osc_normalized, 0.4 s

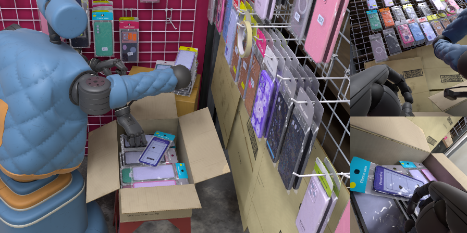R 377 -199 561, -1 -6 -100, -15 -99 6, 0, tips 18 35 104, 25 60 105, 6 44 72, -13 40 64. L 498 6 729, 23 -79 -57, -46 43 -78, 0, tips 17 -39 107, 24 -50 109, 6 -44 71, -13 -40 63. Camera -500 -1155 1684, 61 52 -60, 68 -73 6

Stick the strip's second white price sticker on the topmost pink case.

[0.004, 0.003, -0.005, -0.008, 0.009, 0.021, 0.66, 0.000, 0.000, 0.000, 0.000, 0.000, 0.000, 0.000, 0.000, 0.000, 0.000, 0.000, 0.000, 0.000, 0.000, 0.000, 0.000, 0.000, 0.000, 1.00, 0.000, 0.000, 0.000, 0.000, 0.000, 0.000, 0.000, 0.000, 0.000, 0.000, 0.000, 0.000]
